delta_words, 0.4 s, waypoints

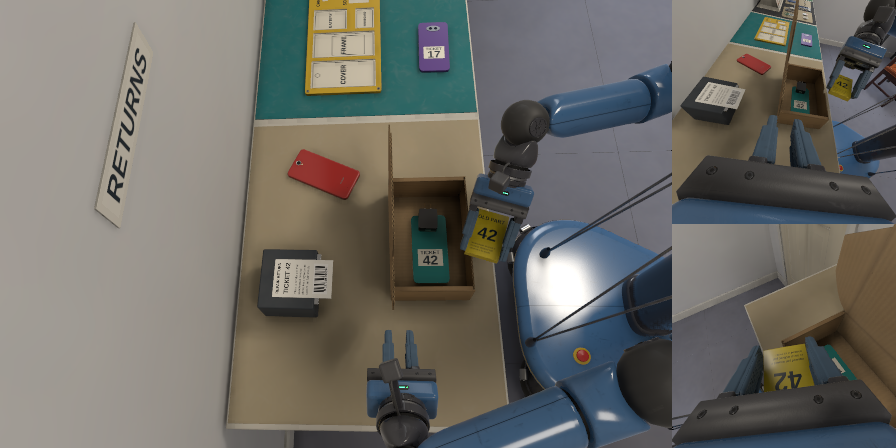R 189 889 316, -27 61 -74, -94 0 34, 59. L 29 819 141, 2 56 83, 100 1 -3, 21. Base. Camera 1038, -8 92 38, 100 8 0

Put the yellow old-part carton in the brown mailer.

R left 5 down 3 away 1 tipaway 0 close 2 L left 4 down 3 away 1 tipaway 0 B504500502
